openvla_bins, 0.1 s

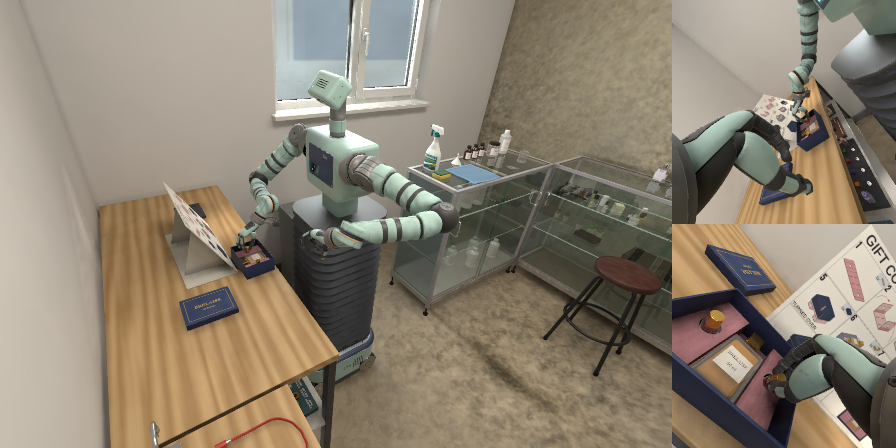R -369 98 1379, -11 87 48, -80 20 -56, 9, tips 14 28 104, 18 48 106, 4 50 105. L -73 85 1082, -31 68 66, 72 62 -31, 33, tips 12 0 104, 16 -27 85, 1 -64 103. Base. Camera 864, 5 -86 -51

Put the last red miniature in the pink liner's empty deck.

128 128 128 128 128 128 0 127 125 129 128 130 129 128 128 128 128 128 128 128 128 128 103 128 128 128 128 128 128 128 128 128 128 128 128
